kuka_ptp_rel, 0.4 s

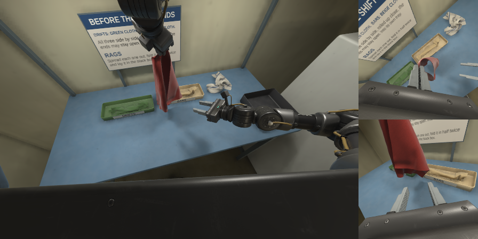R joints 57 56 -90 128 0 -25 65, 496 -121 196, 58 72 -38, 78 -62 0, 49. L joints 132 8 -108 105 -70 2 144, 569 46 438, 58 -4 -82, -58 -72 -38, 2. Torso joints 838. Base. Head -3 57. Camera 120 -4 670, 54 -3 -84, -5 -100 0

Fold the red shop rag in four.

L: GRIP(0.0)
